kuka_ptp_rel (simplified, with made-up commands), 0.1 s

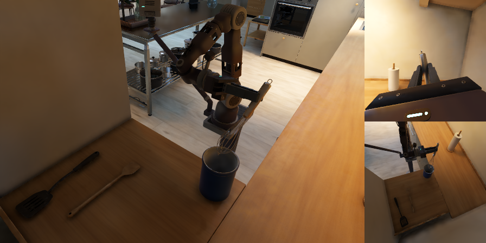R joints 31 6 17 121 90 99 35, 372 188 400, 11 99 12, 94 -14 31, 20. Camera 931 341 730, -64 -46 -62, -61 79 5

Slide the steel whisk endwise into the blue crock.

PTP_REL {A1 -0.46, A2 0.70, A3 0.16, A4 0.74, A5 -0.41, A6 -0.93, A7 -1.47}
GRIP(0.0)
